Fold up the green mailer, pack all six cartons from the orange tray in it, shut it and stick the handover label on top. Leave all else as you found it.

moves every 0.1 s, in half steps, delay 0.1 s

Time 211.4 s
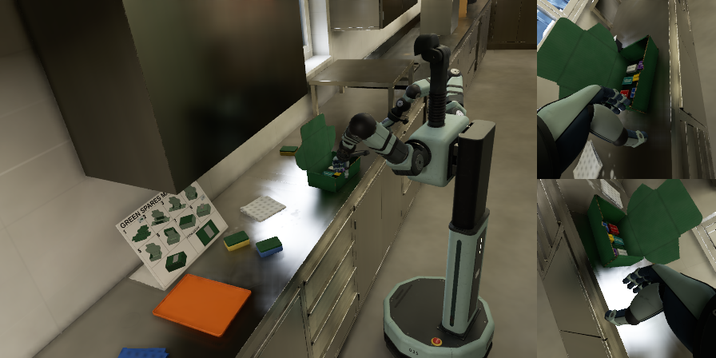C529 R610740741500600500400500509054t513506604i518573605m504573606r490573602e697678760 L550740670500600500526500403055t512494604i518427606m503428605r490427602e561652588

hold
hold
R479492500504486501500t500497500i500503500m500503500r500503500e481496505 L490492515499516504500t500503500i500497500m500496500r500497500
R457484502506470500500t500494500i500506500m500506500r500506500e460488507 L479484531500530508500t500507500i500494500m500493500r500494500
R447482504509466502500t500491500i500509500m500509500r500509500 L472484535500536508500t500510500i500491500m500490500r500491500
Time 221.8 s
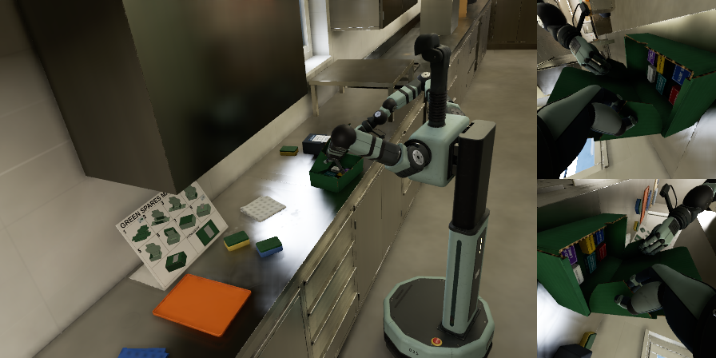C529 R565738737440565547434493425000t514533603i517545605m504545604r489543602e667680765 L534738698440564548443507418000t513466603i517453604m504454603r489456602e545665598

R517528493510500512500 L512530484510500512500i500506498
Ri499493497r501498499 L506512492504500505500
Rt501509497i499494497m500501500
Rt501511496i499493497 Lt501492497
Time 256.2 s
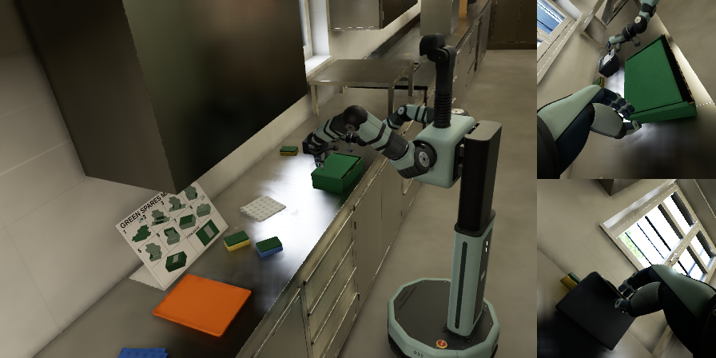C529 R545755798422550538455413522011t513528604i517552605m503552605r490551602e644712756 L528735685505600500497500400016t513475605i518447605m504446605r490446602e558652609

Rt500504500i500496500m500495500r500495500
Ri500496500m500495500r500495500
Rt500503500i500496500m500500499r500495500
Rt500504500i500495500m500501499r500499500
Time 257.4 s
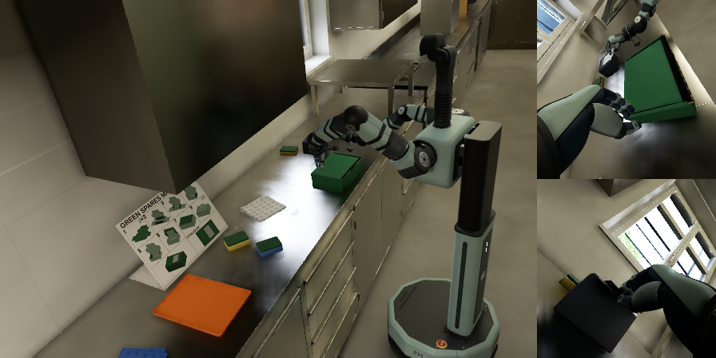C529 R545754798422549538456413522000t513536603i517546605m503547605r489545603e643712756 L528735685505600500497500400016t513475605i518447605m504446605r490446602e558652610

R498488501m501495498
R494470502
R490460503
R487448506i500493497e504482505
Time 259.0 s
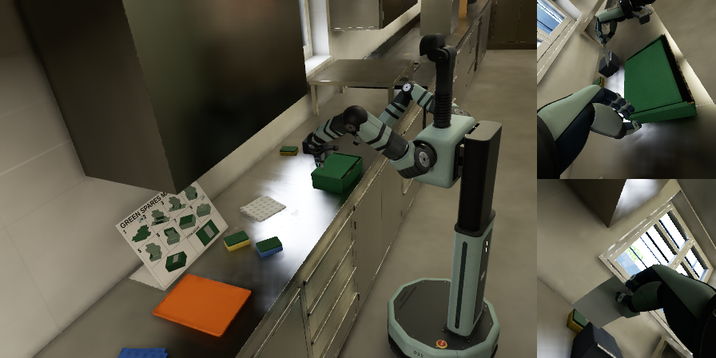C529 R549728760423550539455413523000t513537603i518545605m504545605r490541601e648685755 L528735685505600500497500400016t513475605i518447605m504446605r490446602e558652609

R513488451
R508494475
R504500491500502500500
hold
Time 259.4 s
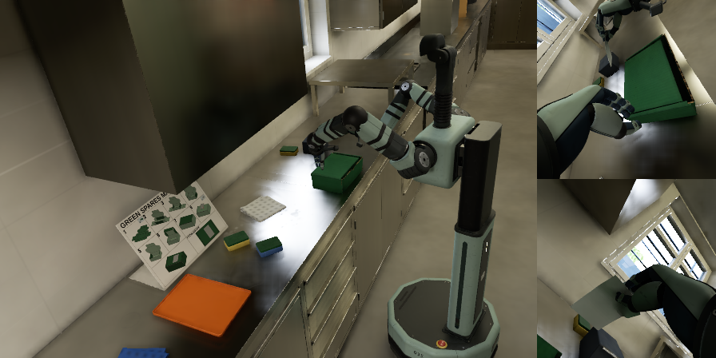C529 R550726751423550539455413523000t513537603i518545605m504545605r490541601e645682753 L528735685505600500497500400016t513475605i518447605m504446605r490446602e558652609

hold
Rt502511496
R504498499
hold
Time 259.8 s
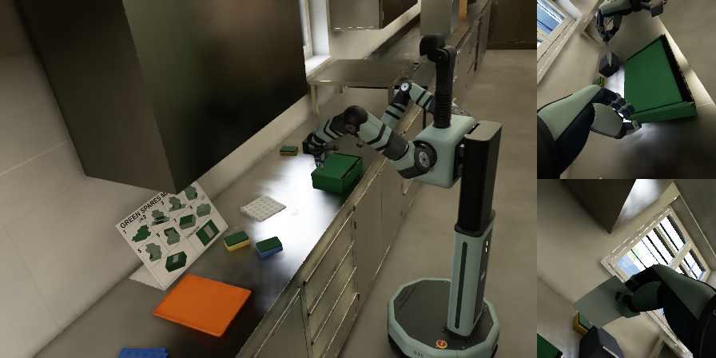C529 R550726751423550540456414523000t513537603i518545605m504545605r490541601e644682753 L528735685505600500497500400016t513475605i518447605m504446605r490446602e558652609

B496501496
B483504487
B469508476
B461510469
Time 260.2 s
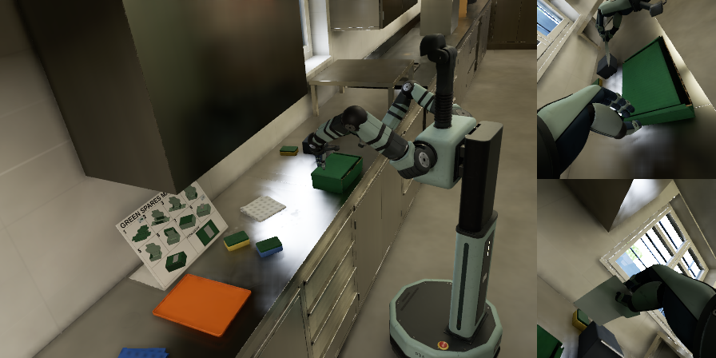C529 R555727751425551541456414525000t513537603i518545605m504545605r490541601e648682750 L531736686506600499494499400016t513475605i518447605m504446605r490446602e560652609

B462510469
B473506478
B488503490
hold
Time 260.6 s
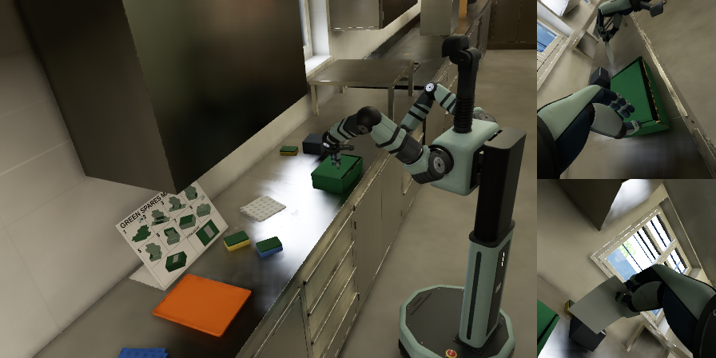C529 R576724744427549548459413527000t513537603i518545605m504545605r490541601e667682738 L546734680504600500486500401016t513475605i518447605m504446605r490446602e566652604

Rt501510496m500495497
hold
hold
hold
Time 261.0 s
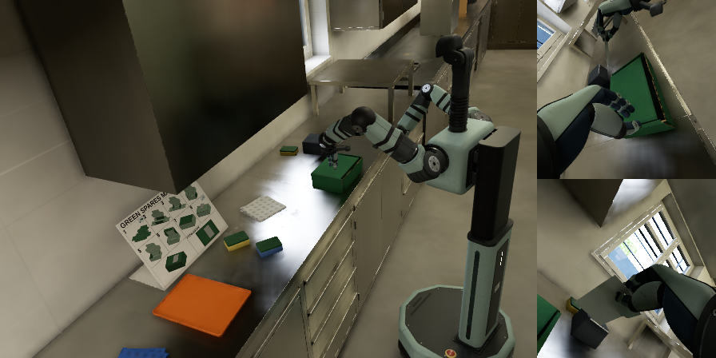C529 R572727747428551547458414528000t513537603i518545605m503545604r490541601e667682738 L543736684506600499486499401016t513475605i518447605m504446605r490446602e566652605

hold
hold
hold
hold
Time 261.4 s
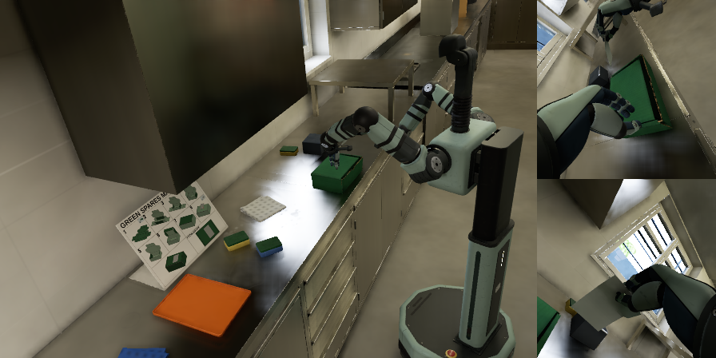C529 R573726746428550548458414528000t513537603i518545605m503545604r490541601e667682738 L544735682505600499486500401016t513475605i518447605m504446605r490446602e566652604

R479500460 L482502526500494500500
R453504422 L458506551500490500500
R437508407500498500500 L447512564500488500500
R434508410 L449512562502488501500
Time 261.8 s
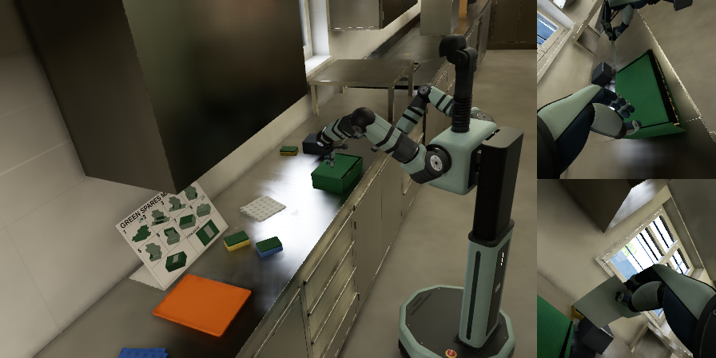C529 R566727735427550547458413528000t513537603i518545605m503545604r490541601e660683734 L538736690505600499491499400016t513475605i518447605m504446605r490446602e564655610

R441506413 L471506537
R450508416502498499500
R472526445
R499546480e466526474 L507496502
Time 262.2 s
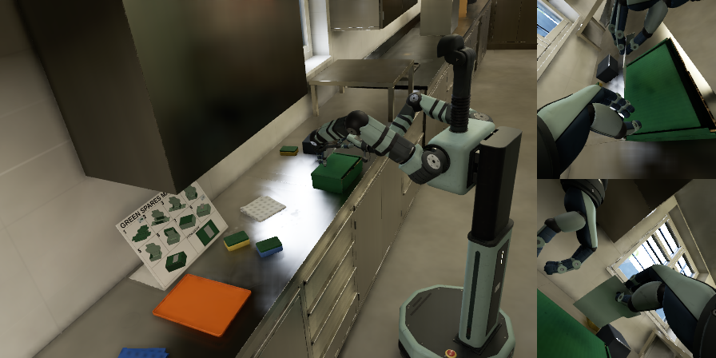C529 R553730718427550547458413527000t513537603i518545605m503545604r490541601e647689727 L532738697505600500495500400016t513475605i518447605m504446605r490446602e562660617

R516554491 L515508533
R526558489498500501500 L528518565
R528556488 L536520577
R526550489 L536518577500500500500
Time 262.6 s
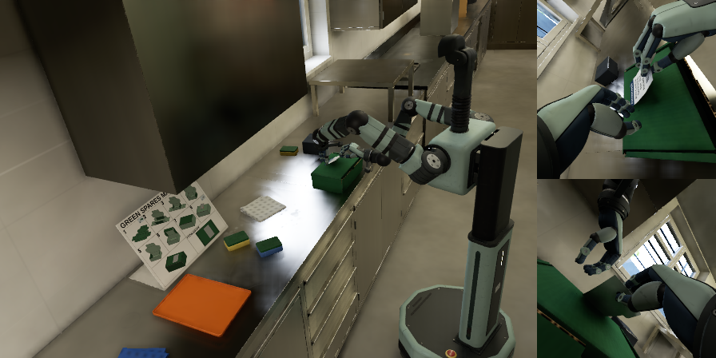C529 R556742715427550546458413527000t513537603i518545605m503545604r490541601e638691718 L536740706505600500495500400016t513475605i518447605m504446605r490446602e562662623

R518528491 L535516575
L534520569
L522530544
L510536514
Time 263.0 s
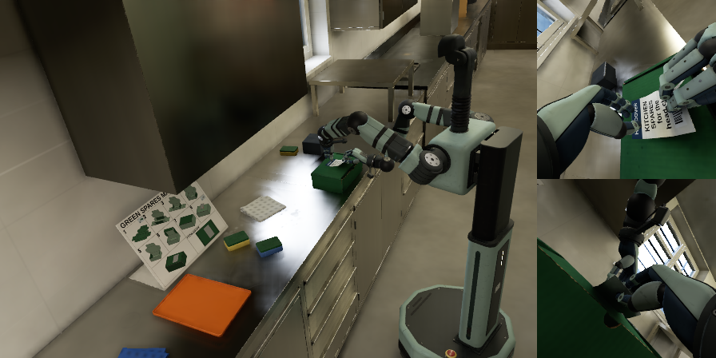C529 R558747713427550546458413527000t513537603i518545605m503545604r490541601e633691711 L542745722505600500495500400016t513475605i518447605m504446605r490446602e565668637

L504532499
L501524496
L502518493
Li500499500m499498501
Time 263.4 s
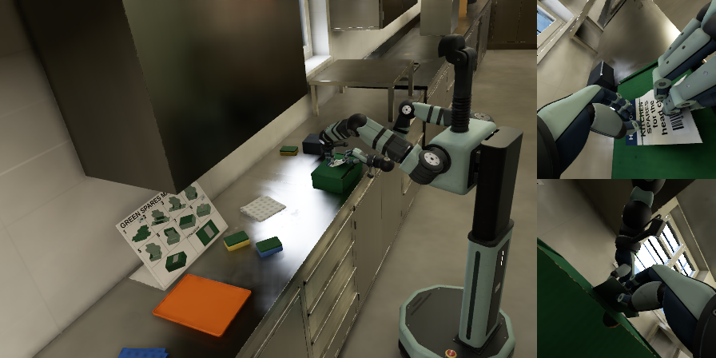C529 R558747714427550547458413527000t513536604i518544605m503545604r490541601e633691712 L543749723505600501495501400015t513475604i518447605m504448604r490446602e565672639

R502500499i499489496m501494498
Lm499498501
Lm500497502
Lm500497502
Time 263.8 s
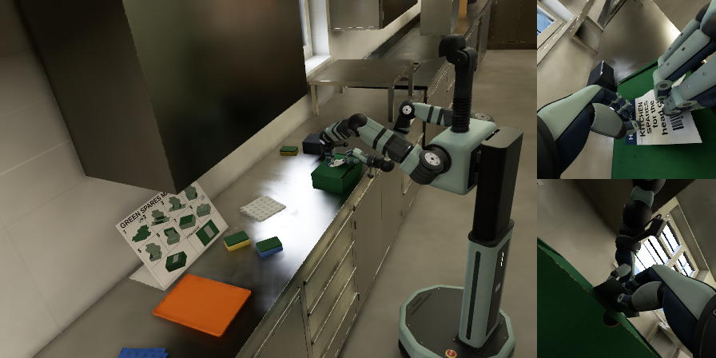C529 R558747714427550546458413527000t513536604i517544605m504544605r490541601e633691712 L543749723504600501495501400015t513475604i518447605m503448604r490446602e565672639

Rt501509497i499493497m500496498
Rt500503499i500498499m500499499
Rt500499500i500501500m500501500 Lm500496502
Rr500501500 Li500499501m500496503
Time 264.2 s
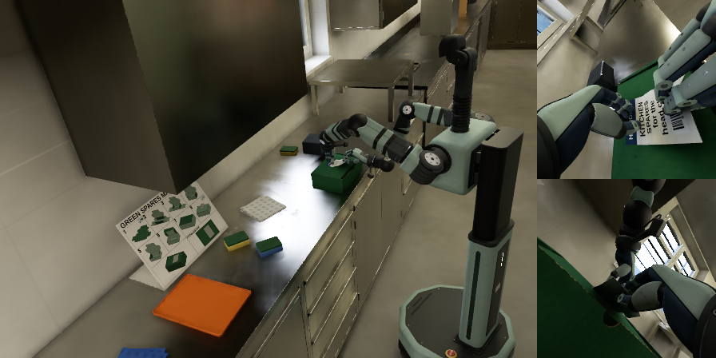C529 R558747713427550546458413527000t513535604i517544605m504544605r490541601e633691712 L543749723504600501495501400015t513475604i518447605m503448604r490446602e565672639

Rt500499500i500501500m500501500r500502500 Lt500501500
Rt500499500i500501500m500502500
Rt500497500i500503500m500503500r500504500 L500518494m500495503
Rt500492500i500508500m500507500r500509500
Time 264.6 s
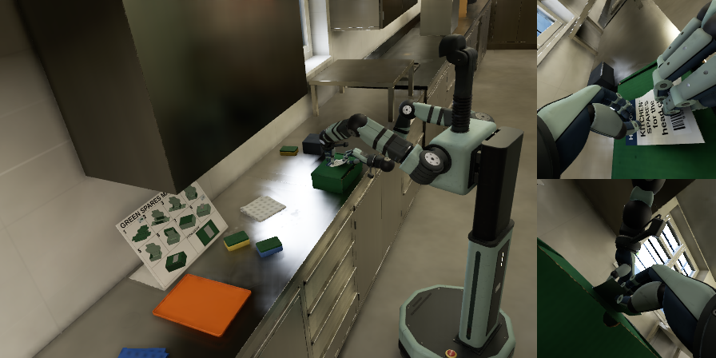C529 R558747713427550546458413527000t513533604i517545605m504546605r490543601e633691712 L543749723504600501495502400015t513475604i518447605m503448604r490446602e565672639

Rt500486500i500511500m500510500 Lm500494503
Rt500485499i500510500m500509500r500512501
Rt500487499 Li500498500m499493503
hold
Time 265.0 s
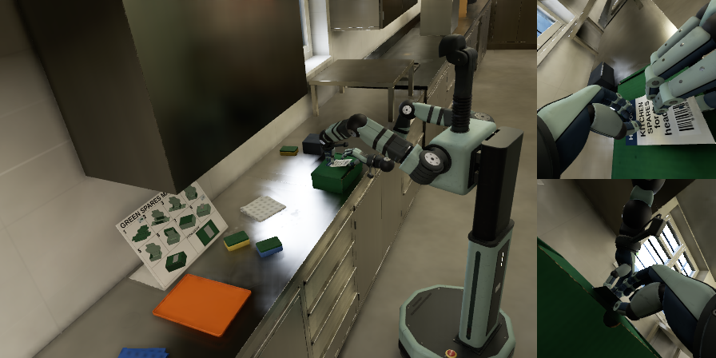C529 R558747714427550546458413527024t513520604i517556605m504556605r490554602e634691712 L543749723504600502495502400015t513475604i518447605m504448604r490446602e565672639

Rm499501501 Lt499500501
Rt500497500 Li500498501m499492504
Li500498501
Rt499499501 Lm500492504
Rt499500501
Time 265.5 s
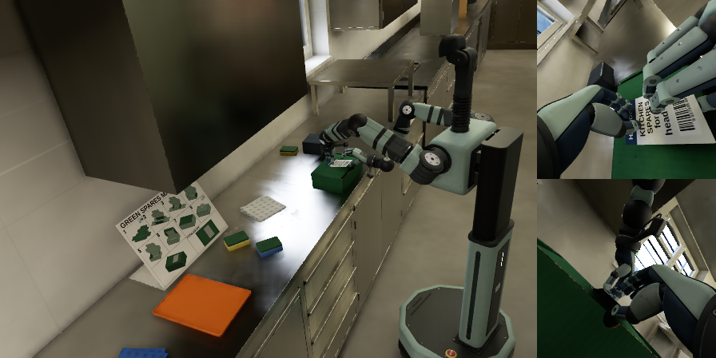C529 R558747714427550547458413527029t513516603i517558605m503558606r490558602e633691712 L543749723504600501495501400015t513474605i518446606m503447605r490446602e565672639

Rt499501501 Li500499500m500492504
Lt500502500
R501502502t500502501 Lm500491504
R501504504t500503500
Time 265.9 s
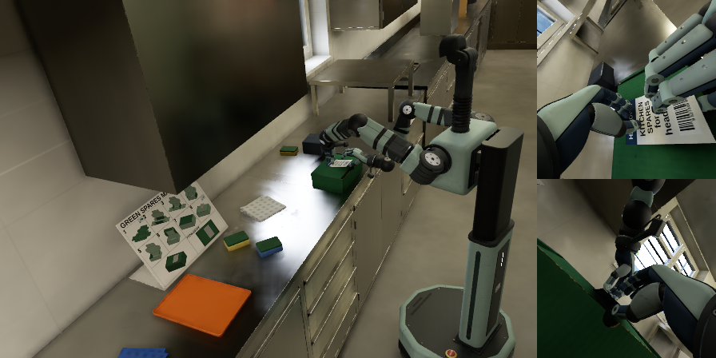C529 R558747713427550546458413527028t512517604i517558605m503558606r490558602e633691712 L543749723504600501495502400015t513474605i518446606m503447605r490446602e565672639

Rt500503500 Lt499502500
Rt500502500
Lm499490504
R500500500 Li500500499
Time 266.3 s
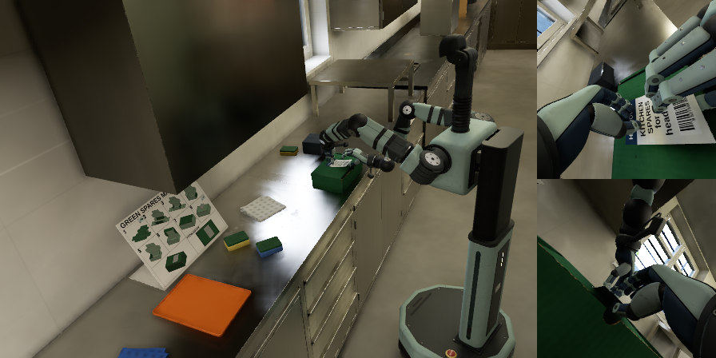C529 R559747714427550546458413527025t512520604i517558605m503558606r490558602e633692712 L543749723504600502495502400016t513475605i518446606m504448605r490446602e565672639

R517494487 Lm499489504
R551486467e483444447 Lt500501500
R557484466e492440455 Li500501500
R531492483e508472500 Lm500488504
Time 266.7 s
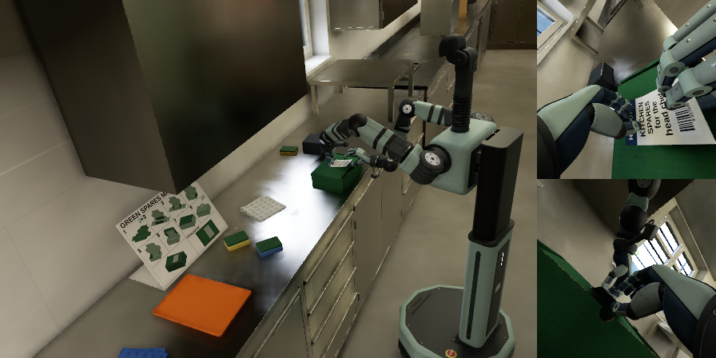C529 R564746710427550546458413527024t513521605i517558605m503558606r490558602e631685706 L543749723504600501495501400016t512476605i518446605m503448605r490446602e565672639

R508500498500502500500e516494529
Re520500534 Lt500499500
Re518504534
Re518502526
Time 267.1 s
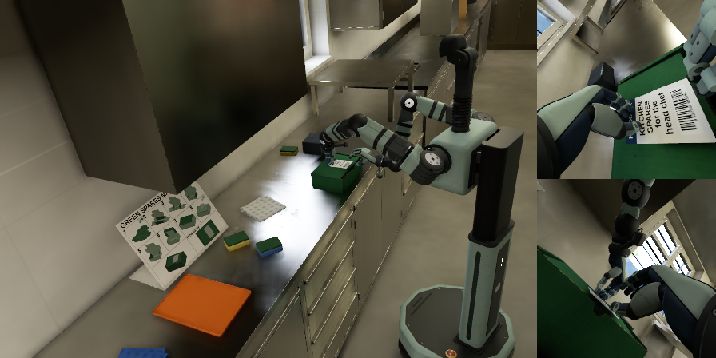C529 R567745708427549547458413527024t513521605i517558605m503558606r490558602e634681708 L543749723504600501495502400018t513477605i518447605m504447605r490446602e565672639

Re515504525 Lt500498500
R500500500e516508527
Re515510525 Lt500498499
Re512510522 Lt500497499m499489504
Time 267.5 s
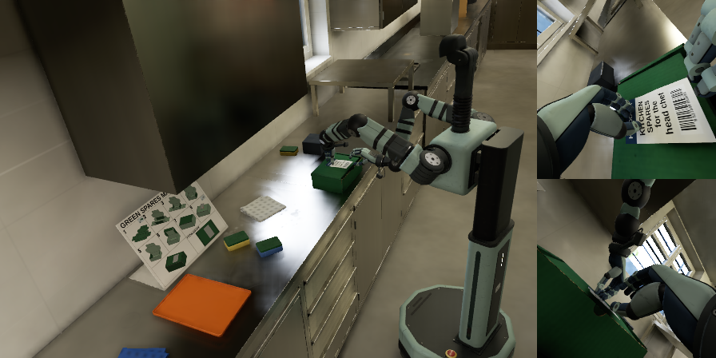C529 R567745708427550547458413527024t513521605i517558605m503558606r490558602e637683714 L543749722504600501495501400017t513476605i518447605m504446605r490446602e565672639

R501500502e513512523
Re510514520 Lt500499500m499489505
R523498508495496489500t500496500i500504500m500504500r500504500 L508502506t500499500m499494503
R553492519491492475500t500493500i500507500m500507500r500508500e561466547 L516482520t501495499i500502500m500499501
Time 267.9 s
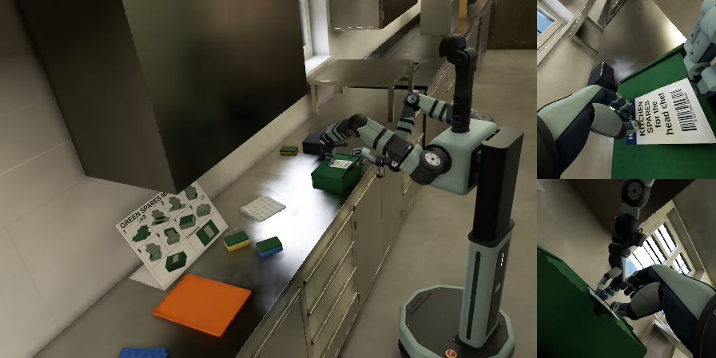C529 R567745708427550547458413527024t513521605i517558605m503558606r490558602e640685719 L543749723504600501495502400015t513474604i518447605m503447604r490446602e565672639

R573490523490490470500t500493500i500507500m500508500e581454554 L525482530t500501501i500500501
R581488521488488470500e591454552 L528494532t500502500
R582488519487488468500e606468554 L520512519i500499500
R577490516487488468500e624498565 L510522506m500501500
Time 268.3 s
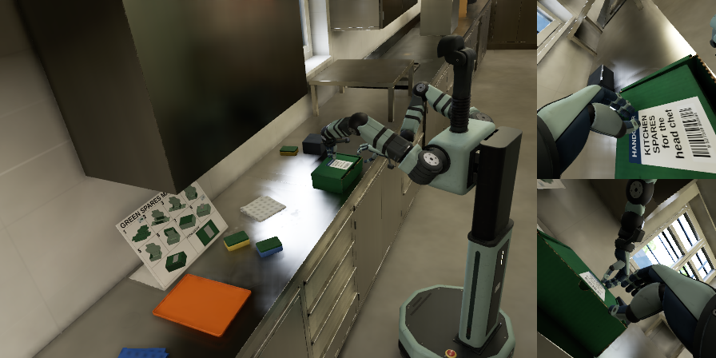C529 R581744712436567537439426530038t512514605i517565605m503565606r490565602e656677730 L546748729505600500495500400015t513473604i518447606m503445605r490446602e568672643

R571492516487488468500e628522558 L510506491
R570492520489488468500e617506534 L521484480
R570492526489490468500e607484512 L530484473
R564490528489490468500e604482500 L532496472
